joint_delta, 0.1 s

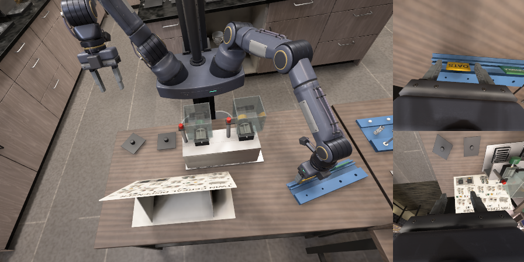R joints -27 -13 -20 107 -28 69 10, 378 -297 402, 34 0 -94, 0 100 0, 56. L joints 14 69 -12 41 -9 64 2, 643 381 51, 0 1 -100, -27 96 1, 78. Torso joints 572. Base. Camera 896 22 832, -56 -7 -83, 6 99 -13

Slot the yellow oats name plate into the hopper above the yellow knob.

L507514503494502487498460 B500500500
